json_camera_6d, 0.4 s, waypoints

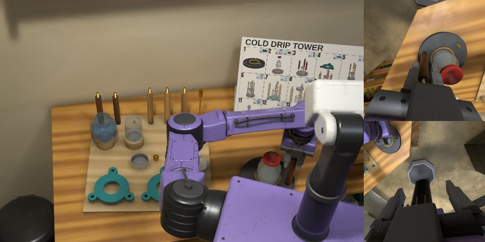R 424 81 1247, -2 67 74, 96 22 -17, 94. L 329 125 1591, -2 67 74, -96 -21 17, 27. Base. Camera 1377, 2 -67 -74
{"right": {"position": [0.424, 0.081, 1.247], "rotation": [0.281, -0.707, 0.649, 0.960, 0.221, -0.174], "gripper": 0.094}, "left": {"position": [0.329, 0.125, 1.591], "rotation": [-0.272, 0.708, -0.652, -0.962, -0.214, 0.169], "gripper": 0.027}, "base": [0.000, 0.000, 0.000]}

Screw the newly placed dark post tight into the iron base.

{"right": {"position": [0.424, 0.081, 1.247], "rotation": [0.281, -0.707, 0.649, 0.960, 0.221, -0.174], "gripper": 0.094}, "left": {"position": [0.329, 0.125, 1.592], "rotation": [0.797, 0.457, -0.394, -0.603, 0.583, -0.544], "gripper": 0.027}, "base": [0.000, 0.000, 0.000]}
